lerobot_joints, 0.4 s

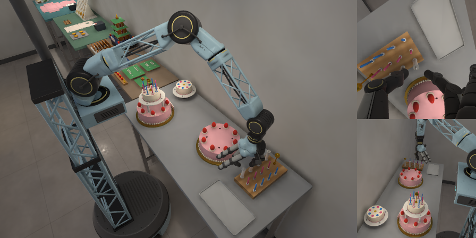R joints 29 63 -31 82 -144 -50 -42, 556 -565 145, -7 4 -100, -86 50 8, 38, tips 0 -32 176, 30 125 157, 0 29 179, -30 125 157. Torso joints 766. Camera 21 -992 1075, 32 65 -69, 86 -50 -8
{"j1.pos": 28.7, "j2.pos": 63.3, "j3.pos": -31.4, "j4.pos": 82.2, "j5.pos": -144.1, "j6.pos": -49.6, "j7.pos": -41.7, "grip.pos": 25, "thumb_x.pos": 0.0, "thumb_y.pos": -31.7, "thumb_z.pos": 176.0, "index_x.pos": 30.3, "index_y.pos": 124.6, "index_z.pos": 156.8, "middle_x.pos": 0.0, "middle_y.pos": 29.4, "middle_z.pos": 178.7, "ring_x.pos": -30.3, "ring_y.pos": 124.6, "ring_z.pos": 157.2, "t1.pos": 765.5}

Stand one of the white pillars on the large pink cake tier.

{"j1.pos": 28.9, "j2.pos": 64.1, "j3.pos": -31.1, "j4.pos": 82.0, "j5.pos": -143.7, "j6.pos": -48.9, "j7.pos": -41.9, "grip.pos": 22, "thumb_x.pos": 0.0, "thumb_y.pos": -29.7, "thumb_z.pos": 176.0, "index_x.pos": 30.3, "index_y.pos": 124.6, "index_z.pos": 156.9, "middle_x.pos": 0.0, "middle_y.pos": 25.9, "middle_z.pos": 177.7, "ring_x.pos": -30.3, "ring_y.pos": 124.5, "ring_z.pos": 157.2, "t1.pos": 765.4}
